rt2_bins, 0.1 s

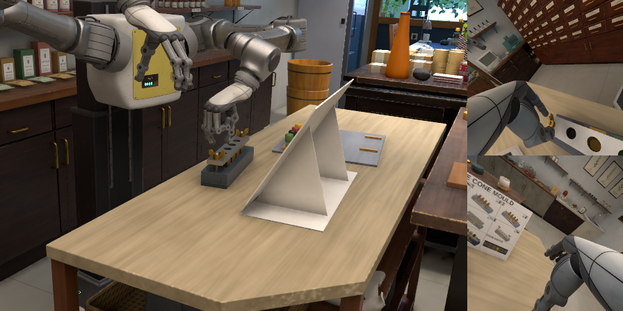R 561 -452 1144, 0 0 -100, 100 0 0, 104, tips 9 -10 133, 25 112 135, 6 113 135, -11 113 131. L 532 -214 960, 0 1 -100, 38 93 1, 12, tips 15 -29 134, 17 -69 135, 7 -47 80, -11 -44 71. Base. Camera 1300 -1254 1337, -54 78 -31, 81 58 4

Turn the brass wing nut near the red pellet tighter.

0 128 129 128 128 128 128 0 128 128 128 128 128 128 128 128 128 128 128 128 124 142 129 127 127 150 218 128 128 128 127 127 128 128 128 128 128 128 128 128 128 128
